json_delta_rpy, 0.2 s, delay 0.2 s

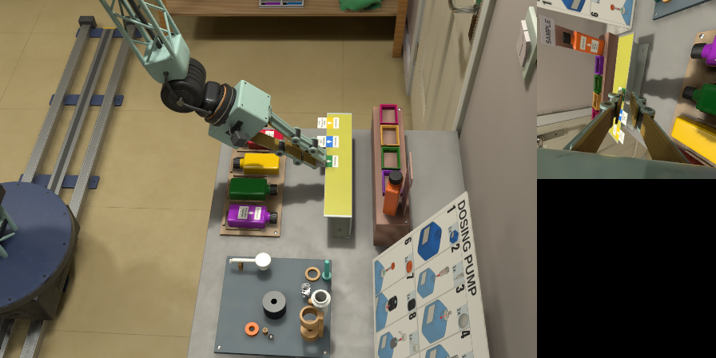R 1038 -93 95, 77 0 -64, -64 0 -77, 18. Camera 1080 -990 1204, -10 60 -80, 99 8 -6

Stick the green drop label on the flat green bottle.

{"arm": {"position": {"x": 0.5, "y": -0.1, "z": 0.1}, "grip": 0.00}}
